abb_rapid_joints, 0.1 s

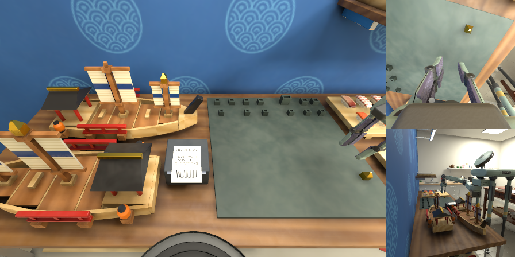R joints 101 105 -79 84 -66 102 -115, 535 -423 117, 2 16 -99, -97 -22 -6, 33. Torso joints 620. Base. Head 0 46. Camera 237 0 491, 70 0 -72, 0 -100 0
MoveAbsJ [100.6,105.0,-79.4,84.0,-66.1,102.4,-114.5], vmax, fine, tool0;
g_MoveTo 33.5;
Set_torso [620.1];
Set_base [0.0,0.0,0.0];
Set_head [0.1,45.9];

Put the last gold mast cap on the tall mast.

MoveAbsJ [99.7,103.9,-82.7,75.7,-69.1,103.2,-116.1], vmax, fine, tool0;
